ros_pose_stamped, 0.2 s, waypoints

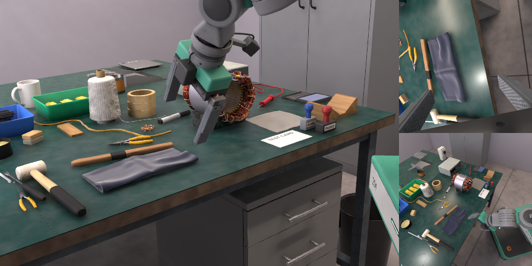R 553 -21 942, 37 -37 -85, -60 61 -53, 109. Camera 382 785 1194, 17 -93 -33, -99 -16 -5
pose: {position: {x: 0.5531, y: -0.0206, z: 0.9418}, orientation: {x: -0.365, y: 0.890, z: -0.253, w: 0.105}}
gripper: {position: 0.1089}

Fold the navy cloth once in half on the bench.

finished: true
